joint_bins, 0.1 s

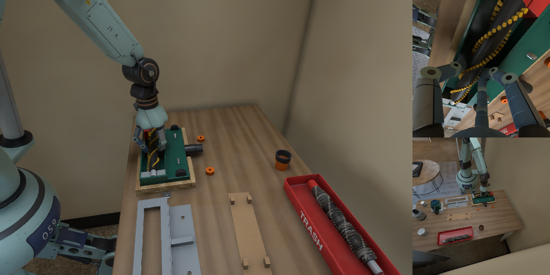R joints -32 14 125 -17 30 38, 321 198 56, 6 -1 -100, 99 14 6, 20, tips 0 -38 147, 5 6 146, -6 6 146. Torso joints 146. Base. Camera 455 -423 517, 3 82 -57, 100 -4 -1

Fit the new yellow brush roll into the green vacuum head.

130 129 129 131 124 124 9 128 128 128 128 128 128 128 128 128 128 128 128 128
